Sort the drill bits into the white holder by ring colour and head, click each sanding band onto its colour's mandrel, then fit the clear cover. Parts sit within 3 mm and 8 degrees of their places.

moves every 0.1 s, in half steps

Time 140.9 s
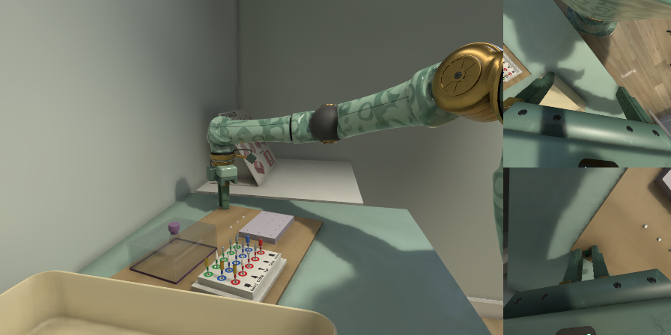C514 R483578457501600500539500408017e550515431 L570504293501600500540500408110e582450222

hold
R502498500500500500483
hold
hold
R500500500
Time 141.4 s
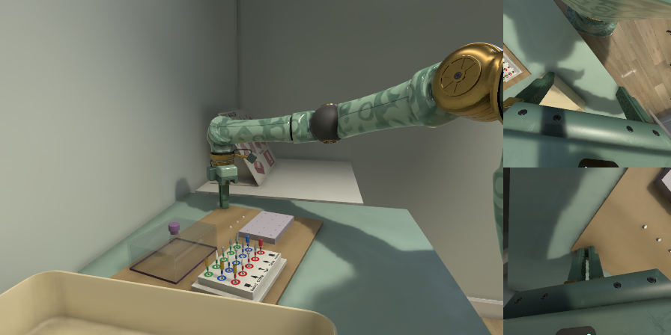C514 R484578457501600500539500408007e551515432 L570504293501600500540500408110e582450222

R500488500
R500468500
R501442496
R504424487
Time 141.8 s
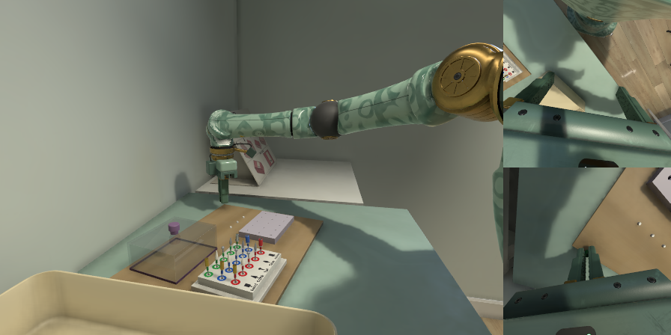C514 R483574457501600501539500408007e551511433 L570504293501600500540500408110e582450222

R508428469e528448524
R510450446498500500500e529474520
R512468430e528504512
R516480415
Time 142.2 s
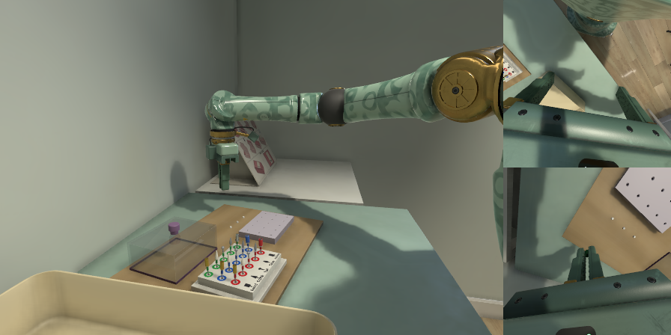C514 R485561449500600501539501408007e557506437 L570504293501600500540500408110e582450222

R520490400
R520498388
R520500384
R520500384
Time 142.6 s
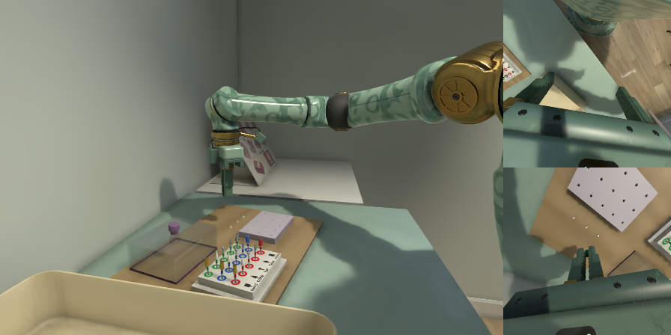C514 R489559425500600501539501408007e560508438 L570504293501600500540500408110e582450222

R520500384
R519498382
R519498382
R517498396
